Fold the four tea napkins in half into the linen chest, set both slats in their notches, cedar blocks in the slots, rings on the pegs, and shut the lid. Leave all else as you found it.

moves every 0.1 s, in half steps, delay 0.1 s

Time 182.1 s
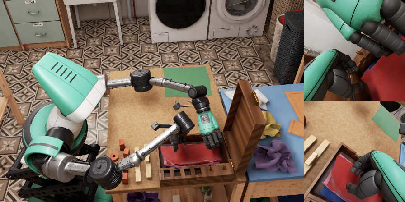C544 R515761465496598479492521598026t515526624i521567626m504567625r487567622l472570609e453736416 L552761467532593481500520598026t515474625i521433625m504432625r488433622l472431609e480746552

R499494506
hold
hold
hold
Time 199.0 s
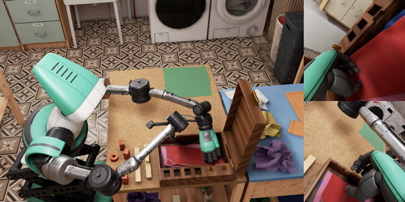C544 R514760475502600500496500600040t515520624i521574626m504574625r487574622l472577609e452741410 L550782461517598501496500600018t515470624i521437625m504437625r488436622l472434609e478749534

hold
hold
hold
L498502500
hold
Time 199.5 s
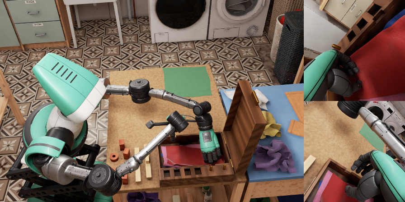C544 R513760475502600500496500600040t515520624i521574626m504574625r487574622l472577609e452741410 L550782461517598501496500600018t515470624i521437625m504437625r488436622l472434609e478749534

L500502500
L500502500
hold
Li500499500
hold
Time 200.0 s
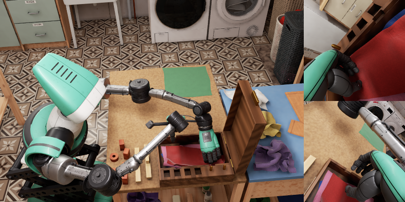C544 R513760475502600500496500600040t515520624i521574626m504574625r487574622l472577609e452741410 L550782461517598500496500600018t515470624i521437625m504437625r488436622l472434609e479749534

hold
L498502502
L499502504
L499502506
L499502508
L500502510
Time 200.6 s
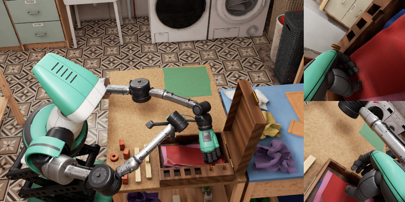C544 R513760475502600500496500600040t515520624i521574626m504574625r487574622l472577609e452741410 L550782462517598500496500600018t515470624i521436625m504437625r488436622l472434609e479750536

L498502511i501501500
L498502511i501502500
L498502511
L498502511
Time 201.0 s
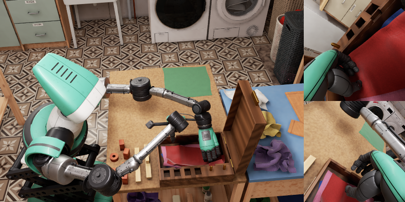C544 R513760475502600500496500600040t515520624i521574626m504574625r487574622l472577609e452741410 L550782464518598500496500600019t515470624i521435626m504437625r488436622l472434609e479750538

L498502511i500502500
L500502512
L500502512i499502500
L498502511
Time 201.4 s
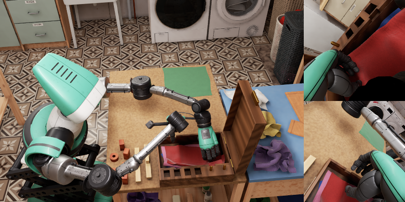C544 R513760475502600500496500600040t515520624i521574626m504574625r487574622l472577609e452741410 L549782466517598500496500600018t515470624i522436626m504437625r488436622l472434609e480750542

L498502511i500502499
L500502510i500502499
L500502510i500502499
hold
